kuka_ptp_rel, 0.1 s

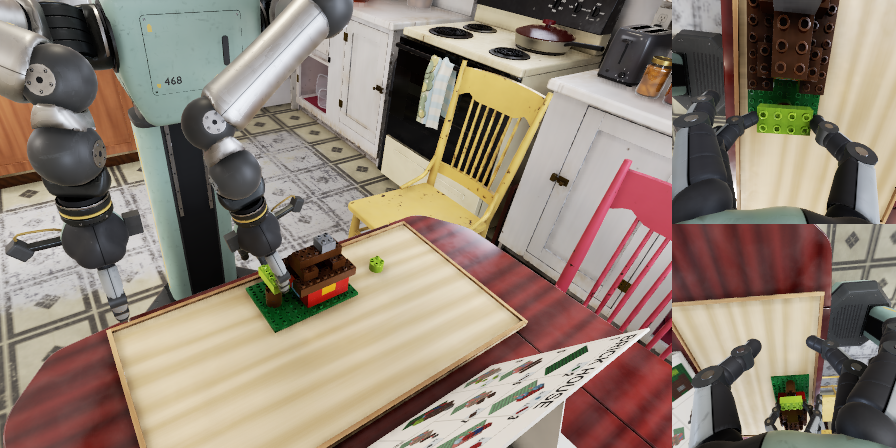R joints 125 44 -128 107 -72 19 -32, 517 -281 929, 0 0 -100, -100 0 0, 52, tips 0 -36 144, 23 102 129, 0 34 146, -23 102 129. L joints 111 -12 -124 79 -71 27 -3, 514 -25 855, 0 24 -97, 100 2 0, 57, tips 0 39 145, 23 -78 145, 0 -36 146, -23 -78 145. Torso joints 660. Base. Camera 1050 -279 1411, -65 47 -60, 55 83 7

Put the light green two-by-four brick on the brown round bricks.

R: GRIP(52.6)
L: PTP_REL {A1 -0.22, A2 0.01, A3 -0.16, A4 -0.11, A5 0.12, A6 -0.15, A7 -0.06}
L: GRIP(42.3)
